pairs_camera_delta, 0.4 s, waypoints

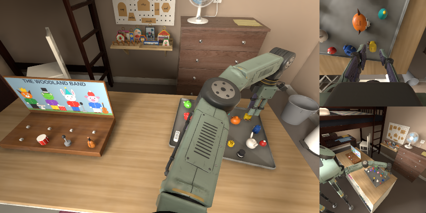R 437 9 724, 0 74 67, 11 -67 74, 37. Base. Head 5 42. Camera 1354, 0 -74 -67

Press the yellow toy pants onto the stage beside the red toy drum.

position x=-1 y=+27 z=+25 rotation rx=+0.0 ry=-0.1 rz=-0.2 grip=-25 | base forward=+0 left=+0 turn_left=+0.0 | head pan=+0.1 tilt=+0.0
